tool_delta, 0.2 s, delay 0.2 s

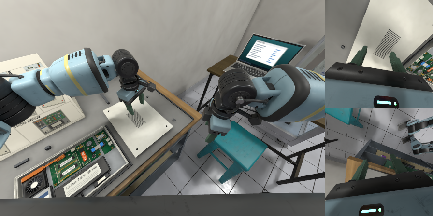R 176 387 210, 0 100 -1, -25 -1 -97, 64. L -117 394 339, 1 100 -1, -50 0 -87, 65. Base. Head -1 50. Camera 474, 0 77 64, 100 0 0

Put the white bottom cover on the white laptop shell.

R449512501501500407500 L396458498501499527500 B500500500 E500500
